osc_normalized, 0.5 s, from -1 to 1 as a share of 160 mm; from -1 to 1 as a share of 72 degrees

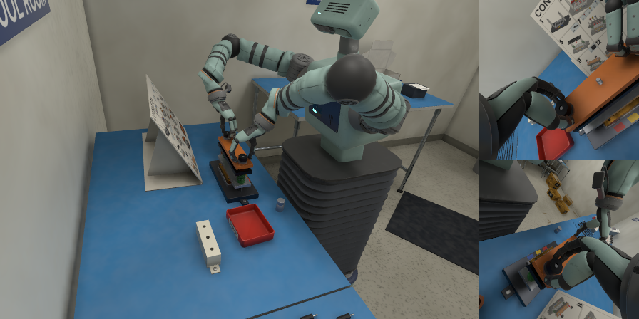R 438 -79 152, 0 0 -100, -28 96 0, 34, tips 13 16 104, 21 63 105, 6 63 105. L 436 82 150, -1 -1 -100, -100 -4 1, 35, tips 13 -15 105, 20 -63 105, 5 -63 105. Base. Camera 732 786 619, -32 -78 -53, -94 33 7

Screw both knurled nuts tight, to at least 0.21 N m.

[-0.002, 0.001, 0.006, 0.001, -0.005, 0.460, 0.52, -0.001, 0.069, -0.006, -0.003, -0.043, -0.005, 0.000, -0.048, -0.004, -0.002, 0.003, 0.008, 0.008, -0.005, 0.506, 0.78, 0.006, -0.108, -0.024, -0.006, 0.059, -0.006, 0.000, 0.058, -0.012, 0.000, 0.000, 0.000]
